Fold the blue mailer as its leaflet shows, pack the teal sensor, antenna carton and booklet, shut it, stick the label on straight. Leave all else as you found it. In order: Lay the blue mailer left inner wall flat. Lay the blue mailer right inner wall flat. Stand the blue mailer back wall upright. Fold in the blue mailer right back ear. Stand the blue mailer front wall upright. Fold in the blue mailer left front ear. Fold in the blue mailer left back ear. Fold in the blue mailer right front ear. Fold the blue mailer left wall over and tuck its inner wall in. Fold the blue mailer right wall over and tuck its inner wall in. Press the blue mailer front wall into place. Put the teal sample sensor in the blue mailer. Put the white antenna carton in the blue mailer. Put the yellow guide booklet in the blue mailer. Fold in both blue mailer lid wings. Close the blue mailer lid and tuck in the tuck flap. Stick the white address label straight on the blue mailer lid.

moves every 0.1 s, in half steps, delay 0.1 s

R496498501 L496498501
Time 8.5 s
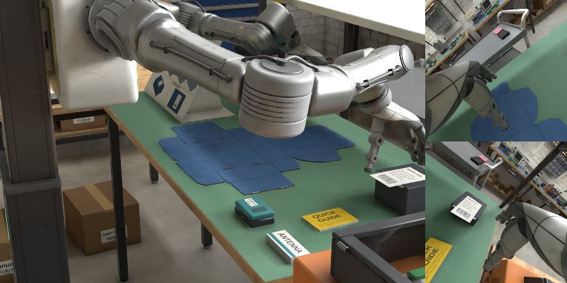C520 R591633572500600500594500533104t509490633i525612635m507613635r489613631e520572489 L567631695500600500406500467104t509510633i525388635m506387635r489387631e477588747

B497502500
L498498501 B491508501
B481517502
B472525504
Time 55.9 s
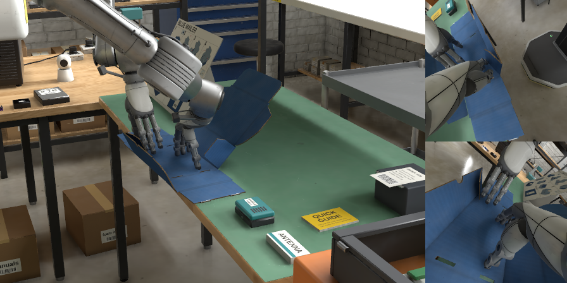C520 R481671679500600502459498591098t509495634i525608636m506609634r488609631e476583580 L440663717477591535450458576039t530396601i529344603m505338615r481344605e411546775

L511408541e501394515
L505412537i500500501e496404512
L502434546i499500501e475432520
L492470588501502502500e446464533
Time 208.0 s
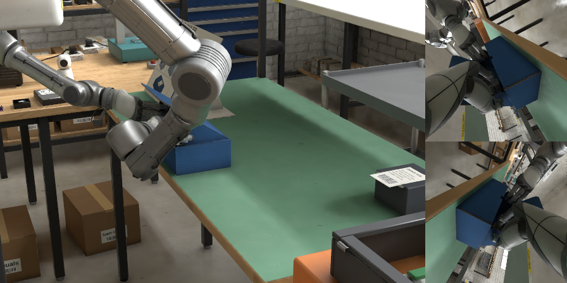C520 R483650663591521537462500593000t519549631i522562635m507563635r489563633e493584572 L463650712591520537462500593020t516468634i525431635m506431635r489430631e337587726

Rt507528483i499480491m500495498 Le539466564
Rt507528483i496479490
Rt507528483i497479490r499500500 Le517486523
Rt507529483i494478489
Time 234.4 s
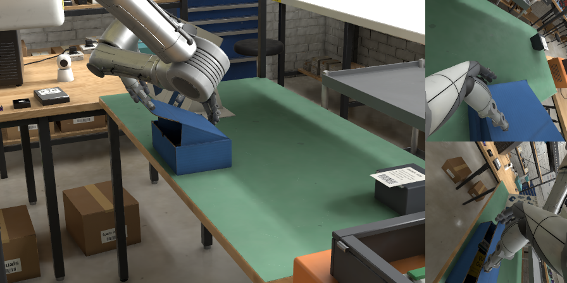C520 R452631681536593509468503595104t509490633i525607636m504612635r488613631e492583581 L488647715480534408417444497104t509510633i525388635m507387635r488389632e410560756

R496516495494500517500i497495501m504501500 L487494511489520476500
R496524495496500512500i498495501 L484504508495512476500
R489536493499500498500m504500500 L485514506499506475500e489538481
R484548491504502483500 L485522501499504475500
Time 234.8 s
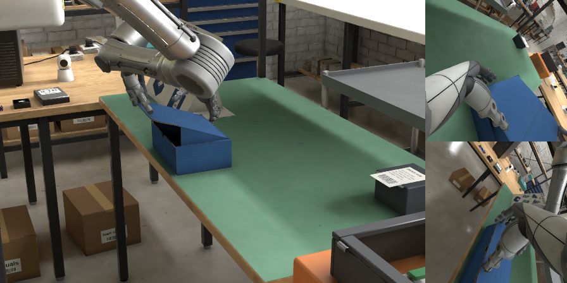C520 R451635680526596506468503595102t509490633i524604637m507613635r488613631e491584579 L485647718475532409409460511104t509510633i525388635m507387635r488387632e409567752

R480554492508502476500i498497501 L486520497503498473500
R482556492509500473500m501500501 L485518495505492473500
R485556493509500473500i499499500 L487516494504490477500
R487550494509500478500i500501500m499500501 L492516495503492486500
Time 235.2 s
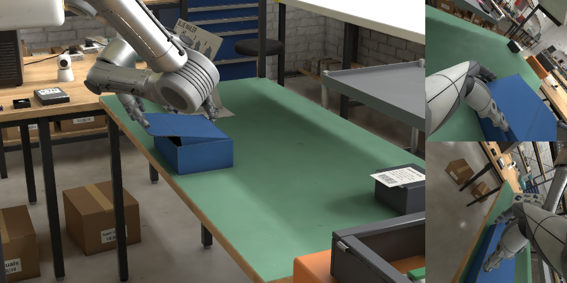C520 R448646679542590511469503595101t509490633i522601638m509613635r488613631e481593577 L483652718483538409403477508104t509510633i525388635m507387635r488387632e402573751

R494532496505500485500i501504499m499500500 L496512495502496493500
R497516497504498488500i502509498e491506504 L500510496
R497516497506498481500i502508498m499500500e485508506 L500506496
R497524497510500471500i502509498m499500500e470518505 L499502498502500499500
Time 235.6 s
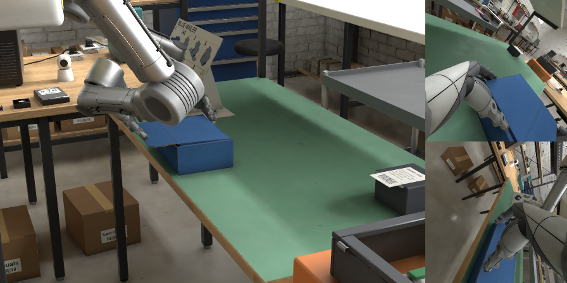C520 R447652679551585514469503595102t509490633i523603637m508613636r488613631e478596576 L482654718488540409402482506104t509510633i525388635m507387635r488387632e401574749

R494532496512500463500
R494536496512500463500
R499534496512500463500m500499500 Lt500498501
R503532497511500462500
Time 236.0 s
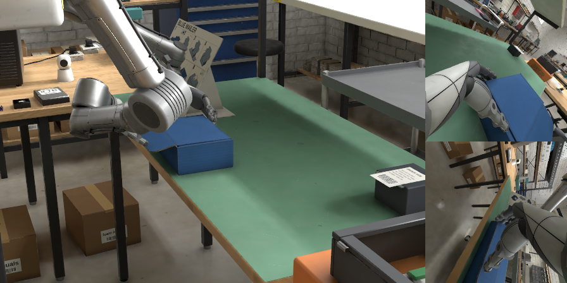C520 R447657679568570521469502595104t509490633i525610636m505613635r488613631e470600577 L483655718488540409402482506104t509511633i525388635m507387635r488387632e401574749

R506530500509500462500m502499500e469512520
R507530502509502462500e471510526
R511528500510502464500m503499500
R513526500512502463500
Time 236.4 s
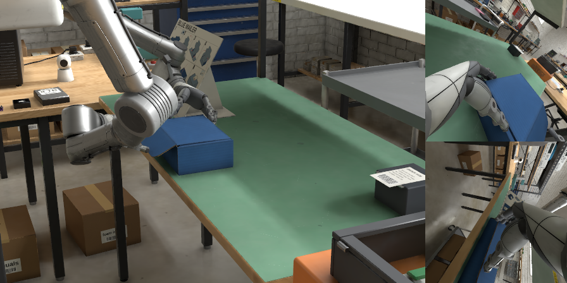C520 R448662680586544526470501595104t509490633i525610636m505613635r488613631e461604581 L483655718487540409402482506104t509511633i525388635m507387635r488387632e401575749

R516524503511500462500
R516522503510500464500m502498501
R515516501505502474500 Lt500498501
R511510500503502484500
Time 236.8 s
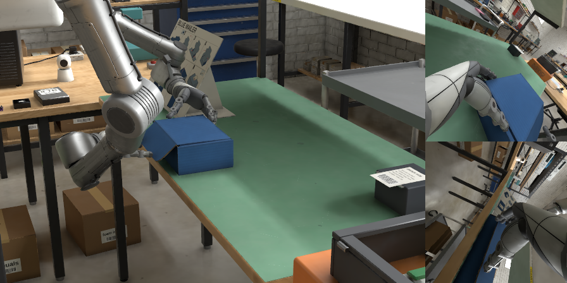C520 R450665680593521530469500595104t509490633i525610636m507613634r488613631e456605585 L483655718487541409402482506104t509510633i525387635m507387635r488387632e401574749

R509504501m501498501
R506500500499502498500
R506500498 Lm500501500
Rm500499501
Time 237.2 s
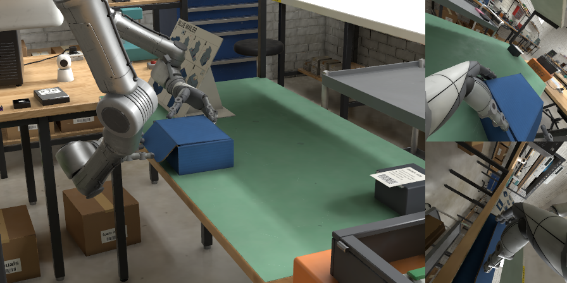C520 R451666681594514531469500595104t509490633i525610636m507612635r488613631e453606587 L483655718487541409402482506104t509510633i525387634m507386635r488387632e401574749

R506500498499504498500 Lm500502500
R512500498502502493500 L499500496499498503500
R516498498504500488500m500499501 L499502496498498505500
R521498499506500483500 L500504496496498508500i500502500
R520498503507502478500i499502499e476504511
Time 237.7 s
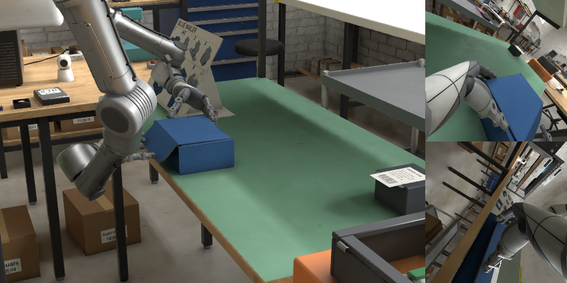C520 R453666681594507532468500595104t509490633i526611635m506613636r488613631e452606588 L483655718487539409402480505104t509510633i525387634m507386635r488386631e402575749

R520492503507502478500i498502499e473504508 Li499504501m499503501
R518486502504504483500i498503499m501500500e482502504 L493500494501500502500t500499500i498507502m498504501
R518478502503504490500i498504499e499500496 Li498510503
R516470503502504495500i498504499e514500491 Li498511503m499505501r501502500
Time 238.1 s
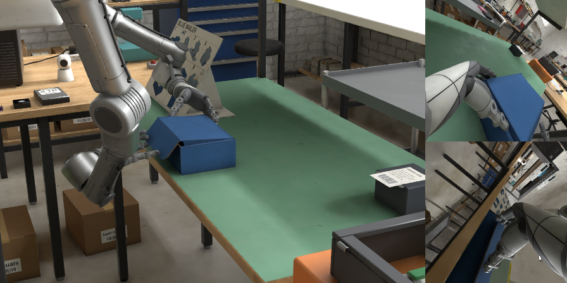C520 R455664681594493532468501595104t509490633i526611635m506612636r488613631e449606588 L483655718488538408402478504104t509510633i525386634m507385635r488385631e402574749

R516464503502504499500 Li498512503m499506501
R514460503501502504500i497502499 Li498512503
R513458501498502507500m502499500 Li498513503r500501500
R511458502496504508500 Li499513503
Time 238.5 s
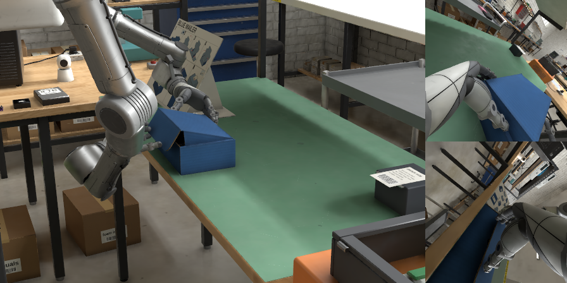C520 R457657682594494533467500595104t509490633i525613635m505613636r488613631e456605585 L484655718488538408402479504104t509511633i525389635m506387635r489387631e402575749

R513464501498504505500m503499500 Lr500499500
R514470503 Lr500499500
R513480501 Lt500497500
R511488500i497500500m504498500 Lt500497501
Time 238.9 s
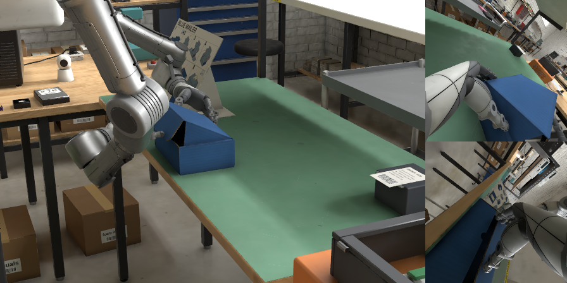C520 R459651683595498532468500595104t509490633i525614634m505614635r488613631e460604583 L484655718488538408402478504104t509511633i525391636m506389635r489387631e402575749

Lt501496501
Ri497499500m504497500 Lm500502500
R504498500 Lt501495501i498511502m500501500
Ri497499500m504497501
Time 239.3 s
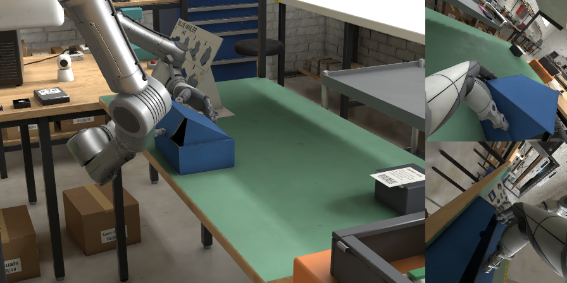C520 R459650683595498532468500595104t509490633i525614634m506614635r488613631e460604583 L484655718488538408402478504103t509510633i525391636m506389636r489387631e402575749

Ri497499500
Lt500497500m500501500
Ri497499500
Ri497497501 Lm500500501
Ri497496501 Lm500500501
Ri496494502m504498501
Ri496493502 Lm500500499
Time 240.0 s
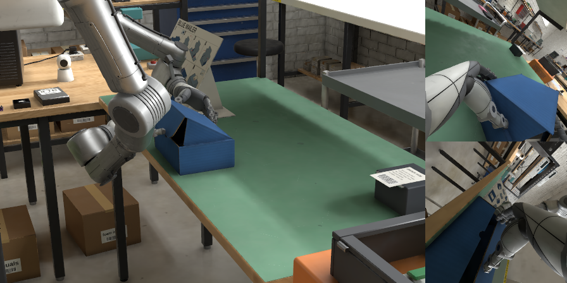C520 R459650683595497532468500595104t509490633i525612635m506612635r488613631e460604583 L483655718488538408403478504102t509508633i525391636m506388636r489387631e402574749

Ri496492502
hold
Ri496493501
Rm504500500
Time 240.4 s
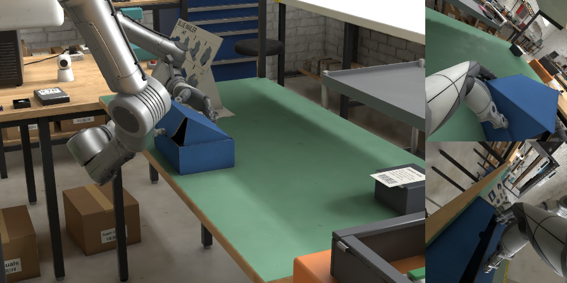C520 R459650683595497532468500595104t509490633i525608636m506611636r488613631e460604583 L483655718488538408403478504102t509507633i525391636m506388635r489387631e402574749

Ri496494501
Ri497493502 Lm500499500
Ri497492502
Ri497493501m504501500
hold
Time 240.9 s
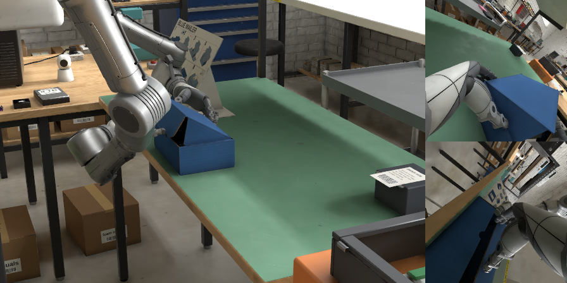C520 R459650683595497532468500595102t509490633i524605637m507612635r488613631e460604583 L483655718488538408403478504102t509507633i525391636m506387635r489387631e402574749

Ri497497500m503501500
Ri497496501
Ri497498500
Ri497496501m502501500
Ri497498500
Ri497497501
Ri498498500
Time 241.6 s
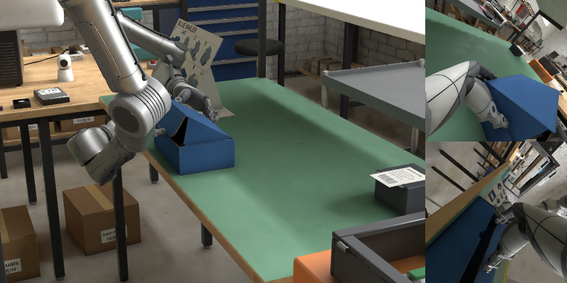C520 R459650683595497532468500595102t509490633i524604637m507612635r488613631e460604583 L483655718488538408403478504102t509507633i525391636m506387635r489387631e402574749

Rm502501500
Ri498500500
Ri498500500m502502500 Li499511502
hold
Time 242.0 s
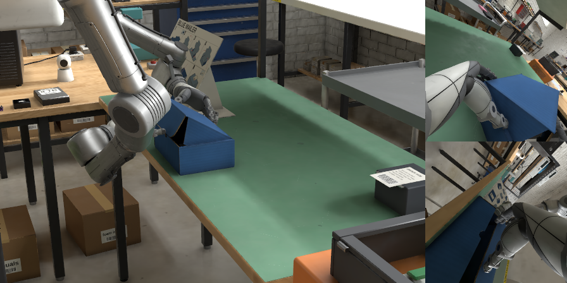C520 R459650683595497532468500595102t509490633i524604637m507613635r488613631e460604583 L483655718488538408403478504102t509507633i525391636m506387635r489387631e402574749

Ri498501499
Ri499501499
hold
Ri499499500
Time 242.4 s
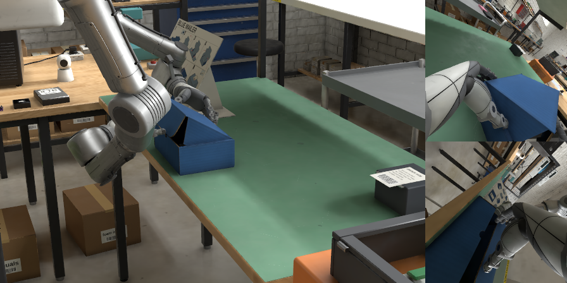C520 R460650683595497532468500595103t509490633i524605636m507613635r488613631e460604583 L483655718488538408403478504102t509507633i525392636m506387635r489387631e402574749

Ri499498501
Ri499497501m501501500
hold
Ri499499500
hold
hold
Li498511502
hold
hold
Ri500499500
hold
hold
Rm500501500
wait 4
Ri500498501m500500501
hold
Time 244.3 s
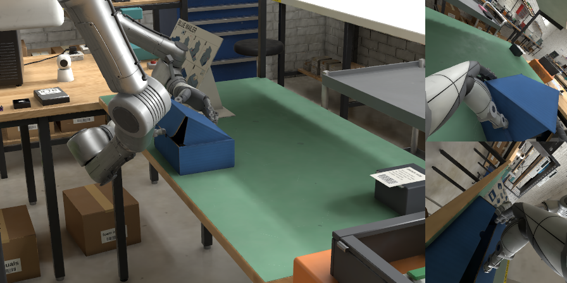C520 R460650683595497532468500595102t509490633i524604637m507613635r488613631e460604583 L483655718488538408403478504102t509507633i525392636m506387635r489387631e402574749

hold
Ri500499500
hold
R504498499500502504500i500501499 L495500498
R507498497494502517500i500502500m501500500 L495496498496502508500
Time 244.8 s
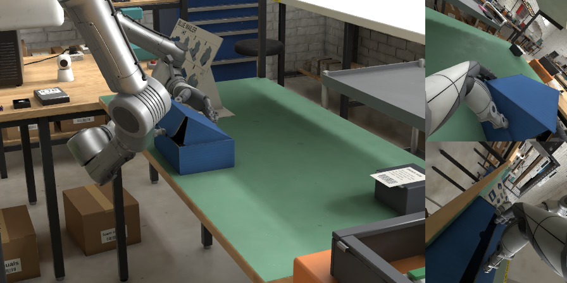C520 R460650683595498532468500595102t509490633i524602637m506613636r488613631e460604583 L483655718488538408403478504102t509507633i525392636m506387635r489387631e402574749

R509496496489500528500i500505499 L497490499493502515500
R512496498487500535500i500507498 L502484499492504520500t500501500i498510502
R513494500488500537500i500507498m500499500e531488480 L506478500491504522500t499504500i499507501
R513494501489502534500 L509472501491504527500i500506501
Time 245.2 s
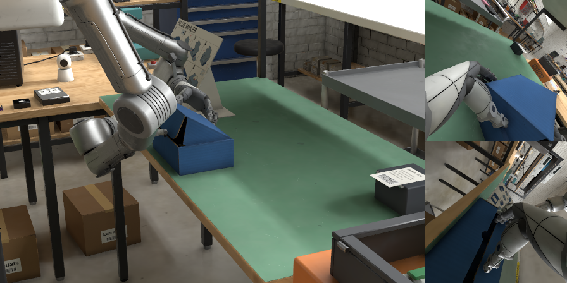C520 R461651683593519532467501595104t509490633i524605637m507614635r488613631e465603577 L484653718483532407406468506099t509507633i522397637m506387635r489387631e406572749

R513496501488502530500m500498500 L513470500492504529500i501505501
R513496501489502528500 L513472500495500527500
R513496501491500527500 L514474497499496526500i501500500
R511494500491500527500m500498500 L510482492504492522500i501490498e513468517
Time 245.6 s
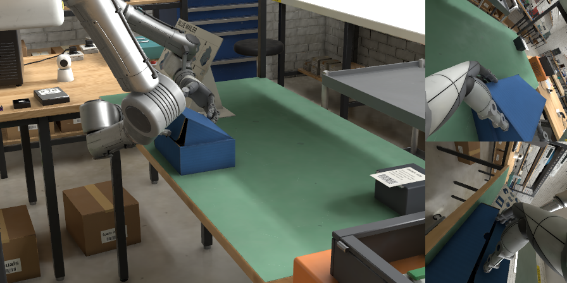C520 R463651684587540529467502594104t509490633i524612635m507614635r488613631e469601575 L486647719477523405414451509100t509510633i523401638m506387635r489384631e411568751

R509492501491502527500m500497500 L507490485508488521500i501487497r500504501e503468520
R506490500490502529500 L507498478515484518500i501489498
R504490499490502529500 L505502473519480512500r499506502
R503490497490502529500m500500501e527484503 L500504477517484506500i500498500
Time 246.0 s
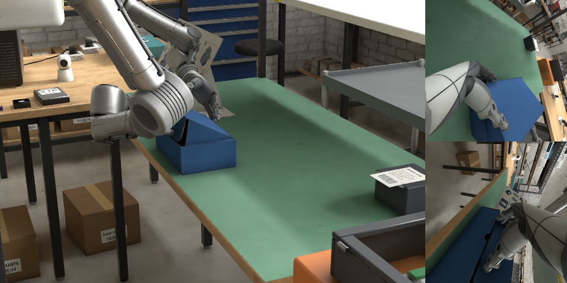C520 R463651684577558526466502594104t509490633i524612635m507611635r489614631e473599573 L489646716483527405421439497104t509510633i525388635m506387635r490384630e410560756

R503490497488502526500m500501500 L497504482511490502500r498506502
R504494499493502515500 L498504488506494500500
R504496499496502508500m500501500 L495502491r498506502
R504498499r498498501 Lr498506502
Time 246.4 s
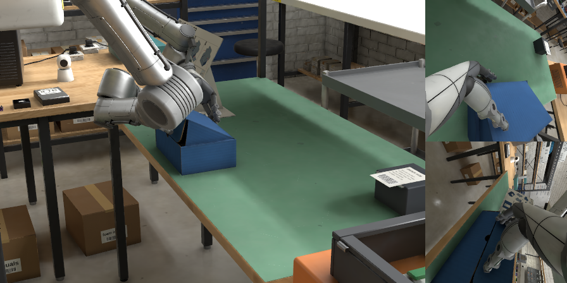C520 R463650684568570523466502594104t509490633i524612635m507612635r490614631e477597573 L490647714490535407422439486104t509510633i524389635m506387635r490386631e408557758

Lr497506502
hold
L495500493499500503500r497507502
hold
Rr497497501 Lr497508502
L496502495
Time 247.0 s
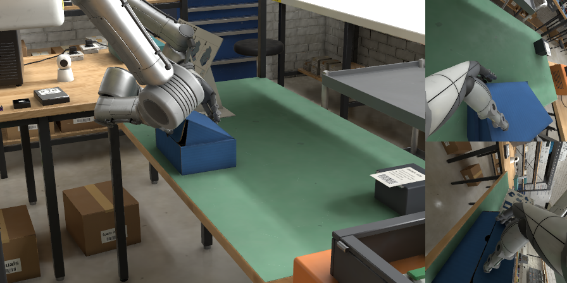C520 R463650684567571523466502594104t509490633i524612635m507613635r490614631e477596573 L489647714490535407422439486104t509510633i524389635m506387635r489385631e408557758

R506500500499504503500 L496504495500500500500
R509500501498502505500 L495508493501500497500r497508502
R508500499496502508500 L495508493501500497500
R506502500496502508500r497497500 L493508494501500497500r497507502
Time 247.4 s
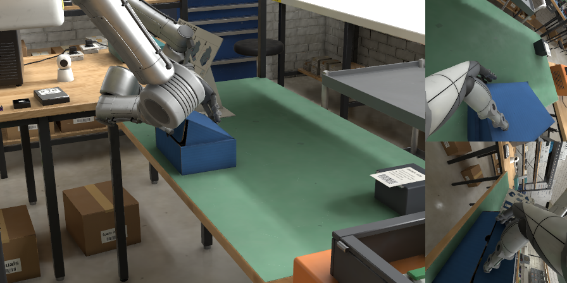C520 R464650684565573522465502594104t509490633i524612635m507613635r489614631e478596573 L490648714491536407420441485104t509510633i524389635m506387635r489388631e407558758

R504506499497504510500 L491508493502500495500
R504508499497504510500 L491508493502500493500
R503510497496502508500r498497501 L489508493502500493500r497505502
R503508497496502506500 L489508493502500495500r497504501
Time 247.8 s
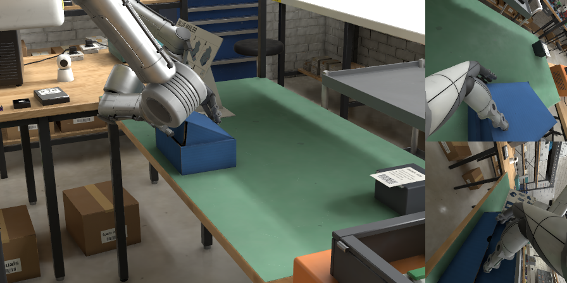C520 R463651684561577521466502594104t509490633i524612635m507613635r488614630e479596573 L489649714493538408418446484104t509510633i524389635m506387635r489389632e406559758

R504506499r498496502 L491508493501502497500
R504502499499504503500 L491506493
Rr498496502 L492504495500500500500r497504501
Lr497504501
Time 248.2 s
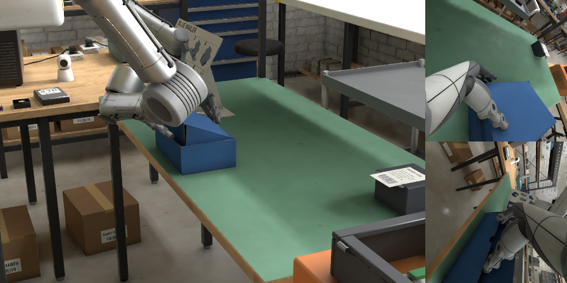C520 R463653684559578520465503594104t509490633i524612635m507613635r489614631e479595574 L489650713494539408416448483104t509510633i524389635m506387635r489388631e404560758

hold
Lr497504501
R501498497
R491494493 L493504494499500498500r497504501
R478490487 L493504494500500496500
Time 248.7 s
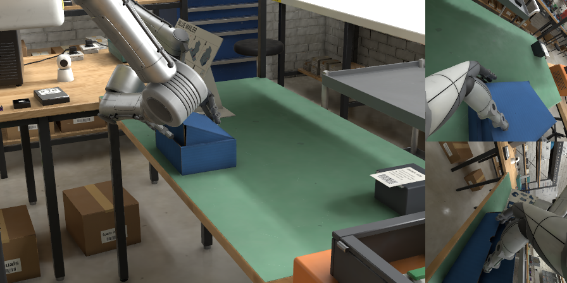C520 R463652683559578519466503594104t509490633i524612635m507613635r489613632e479595573 L489650713494539408416449483104t509510633i524389635m506387635r488388631e403560758

R469482480 L493506494504500492500r498503501
R467474468e498502484 L494506496504500492500t500500499
R470460447501500497500r501502499 L494506496505500490500t500499500
R479452431502500495500t500501500i500499500m500499500r502502499 L494508496504500488500t500498500r500500501
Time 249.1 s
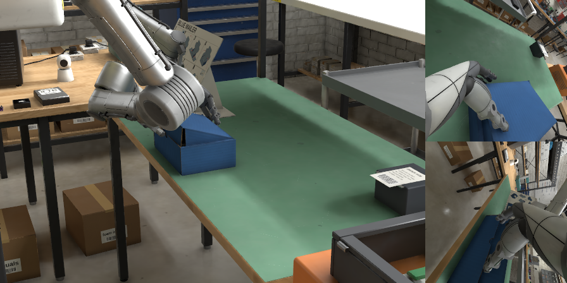C520 R456647677559578519466503594104t509490633i524613635m507613635r487610632e478596569 L488651713496542409413454482104t509512632i524389635m506387635r486390632e401562758

R490456433507506502500 L494510496506500487500t500496501r501499500
R502464442512510508500t500503501m500498500r501500499 L494512496506500487500t501495501
R508470454516514515500t500504501i500498501m500499500r500498500e496498433 L494514496505500485500t501495501r502498499
R513474461520518520500i500497501m500499500r500499500e489498431 L497518497503500486500
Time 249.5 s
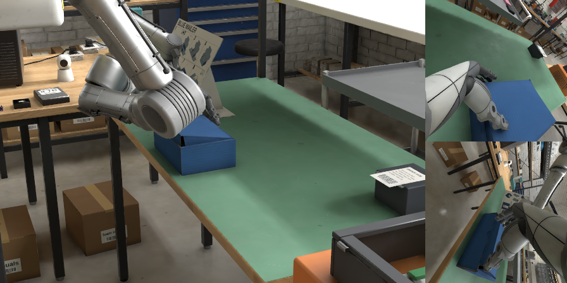C520 R456640666557579522470496595104t509491633i524611635m507611635r489612631e478596558 L487654713499545411410461481104t509510632i524389635m506387635r487389632e399564757

R515476465524520523500i500496500m500496500r500496500e482500428 L497516497504498488500
R516476464526520524500t500505501i500496501m500498500r500495500 L497512499504498488500
R520476463526518524500t500500499i500501500r500499500 L499506496505500490500
R522476462526518522500t500502500i500498500m500498500r500498500 L499500498
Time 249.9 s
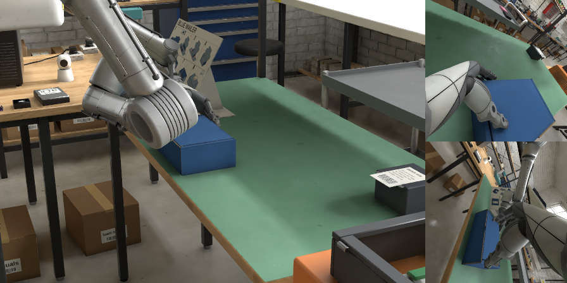C520 R458635659547584528486476596095t510496635i524607636m507609635r489607631e475596544 L487657713503547412407469480104t509508633i524389635m506387635r488387632e395569755

R526476460526520522500t500501499m500495500r500496500 L502492499501498497500
R529476457524520525500t501504500 L502484506
R531474456524520525500i501498499m500495500r500495500e462484427 L502472512502496499500e500474517
R534472453526520524500t501504500i501497500m500495500r500495500e458484428 L502462516504498499500t500501501i501500500m500502500r500501500e501466521
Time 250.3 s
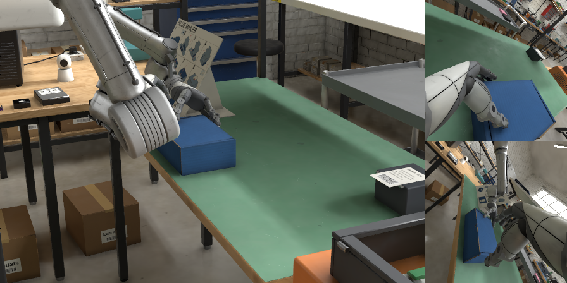C520 R464630652536586537504459591089t510499634i524605636m507604635r489603631e467595528 L487655713505548412407470479102t509507633i524389635m506387635r488387632e394569755

R537472450526518522500t501504500i500496500m500495500 L502460510507512491500t500502501e501474515
R540472447526518522500t501504500i500495500m500495500r500496500 L499460503511528485500t500501500i500501500m500503500r500502500
R542470446526520522500t501504500m500496500r500497500 L497460499516540479500
R544470441524522519500t501504500i500496500m500495500r500496500 L494462500517546477500t500498500i500498499m500502500
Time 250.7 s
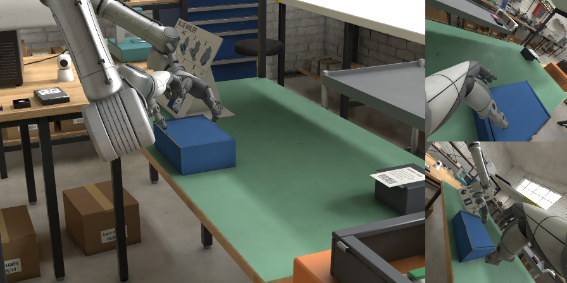C520 R472623641526584548527446579077t511504634i525599636m507598635r489598631e455590510 L487646716496555416402480492100t509508633i524394637m506390635r488389632e394562759

R545472436518526508500t501504500i500495500m500495500r500496500 L491466504519548476500i500496499r500502500
R548476433513530500500t501504500m500495500r500495500e419494462 L490470508519550476500t500492501i500497499m500503500r500503500
R556480434509532495500t501504500i500496500m500495500r500495500 L490474512519552476500t500498500i500495498r500501500
R568480436508534493500t501504500i500495500m500495500r500495500 L489476515519552476500t500498500i500501499m500504500r500503500e530488500
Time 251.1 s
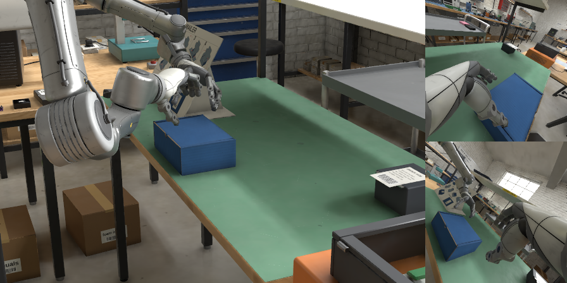C520 R483618628533579551543439567067t512509634i525594636m507592635r489592631e440588500 L484641718479568429403497525094t510502634i524391636m506392635r488392632e397561759

R579480438507534491500t501504500m500495500r500495500 L487476518521552475500t500499500i500502500m500501500e531482503
R588478439507534491500t501504500i500495500m500495500r500495500 L486478520520554473500t500491501i500505501m500503500r500504500
R596478438507534491500t501504500i500495500m500495500r500495500 L487478522518552474500t500499500i500502500r500501500
R601478439508536493500t501504500i500495500m500495500r500495500e488510509 L489476521519552476500t500499500i500504500m500504501r500503500
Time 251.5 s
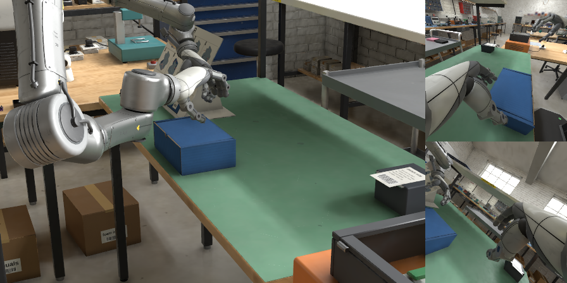C520 R499614617546575547552434555058t512513634i525589636m507586635r489587631e432588499 L482638722471580447417507555088t510499634i524394636m506395635r488395632e401559759

R598478442508534493500t501504500i500495500m500496500r500496500 L489474521519550478500m500502500
R587480448506530493500t501504500i500495500 L488474519519548478500t500495500m500502500r500505500
R556488466502518495500t501504500 L486470514521542477500t500501500r500501500
R522494485t500507499i500496499m500497499 L484462508527534475500t500498500i500503500m500504500r500503500
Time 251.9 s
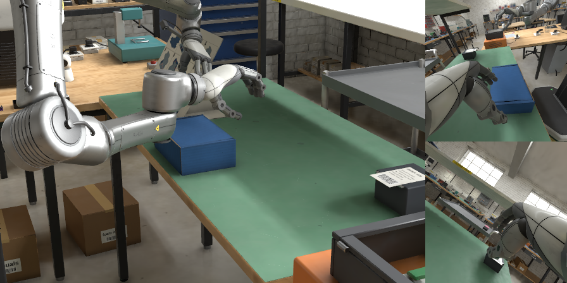C520 R518610606558571539559430539048t513518634i525582636m507582635r489582631e431590501 L480633728471591469442509581084t511498634i524397636m506398635r488398631e404555760

Rt500500501i500499500m500499500 L472444489535518474500t501496499i500506499m500507500r500505500
R497498497t500500501 L459430470543502471500t501491500i500509500m500510500r500509500
Rm500501500 L452428458538494471500t502490500i501510500m500511500r500511500e423416535
Rm500501500 L459438458530494476500t502490500i501511500m500511500r500511500e442436522
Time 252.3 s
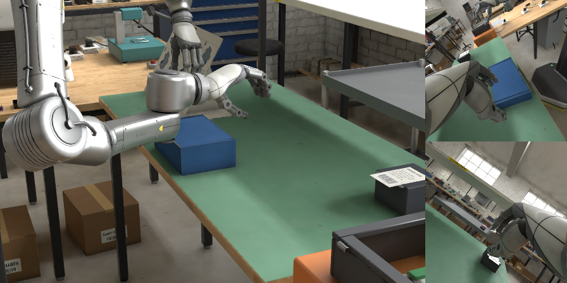C520 R519610606559571538559429539044t514520635i525581636m507580635r489582631e431590501 L473621725490599501451494587068t512491634i525406636m506408635r488407631e390539768

L475462473516498485500t501491500i500510500m500505500r500505500e467472508
Rt500500499 L491486488t500497500i500504500m500505500r500505500e488492502
Lt500497500i500503500e500502500
Lt500495500i500504500
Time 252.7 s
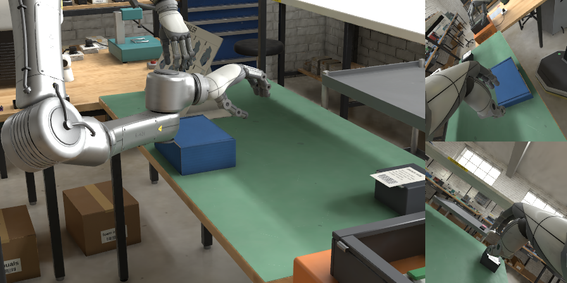C520 R519610606559571538559429539044t514520634i525581636m507581635r489582631e431590501 L471616722496600508449491586053t513484634i525415635m506415635r488414632e385534770

Lt501484498i499510499m500504499
Lt500499500i500501500m501500500
Li500497500m500499500
hold
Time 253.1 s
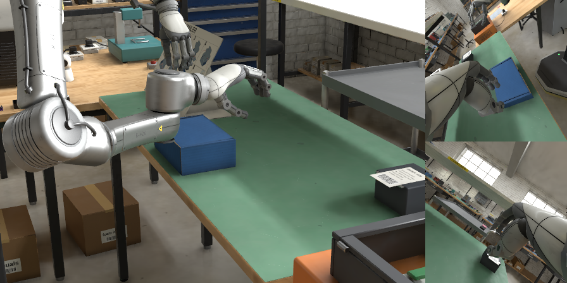C520 R519610606559571538559429539044t514520634i525581636m507581635r489582631e431590501 L471616722496600508449491586041t514476634i525420635m507418635r488415632e385535770

R497500499
L497500499
Lt500501500
hold
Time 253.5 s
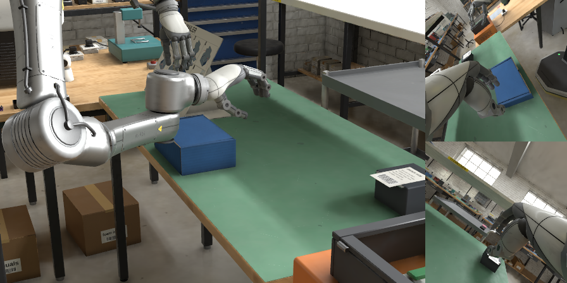C520 R519610606559571538559429539044t514520634i525581636m507581635r489582631e431590501 L470616722496600508450491586049t513481634i525416635m506416635r488415632e385535770

hold
R499502498 L499502498
R499514498e503514501 L499512498e504514499
R497530499e504530500 L499528498e502532499
R497544499e501544502 L497544499e502546499
